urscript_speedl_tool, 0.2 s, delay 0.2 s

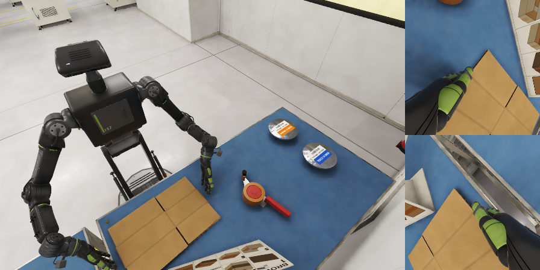R -394 948 236, 85 24 47, 7 83 -55, 28, tips 55 104 74, 26 140 101, 5 153 102, -18 145 97, -39 121 88. L -64 948 514, -68 23 -69, -51 -84 22, 28, tips 56 -104 74, 27 -141 101, 5 -153 102, -17 -145 97, -40 -120 88. Base. Camera 1851, -2 75 66, 100 3 0

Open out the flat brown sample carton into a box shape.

speedl(in_tool([0.007, -0.013, -0.005, 0.00, 0.00, 0.00]), a=5) # right
rq_move(179) # right
set_thumb([0.000, 0.005, -0.001]) # right
set_index([0.000, 0.000, 0.000]) # right
set_middle([0.000, 0.000, 0.000]) # right
set_ring([0.000, 0.000, 0.000]) # right
set_little([0.000, 0.000, 0.000]) # right
speedl(in_tool([0.006, 0.012, -0.003, 0.00, 0.00, 0.00]), a=5) # left
rq_move(179) # left
set_thumb([0.000, 0.000, 0.000]) # left
set_index([0.000, 0.000, 0.000]) # left
set_middle([0.000, 0.000, 0.000]) # left
set_ring([0.000, 0.000, 0.000]) # left
set_little([0.000, 0.000, 0.000]) # left
set_base([0.000, 0.000, 0.00])
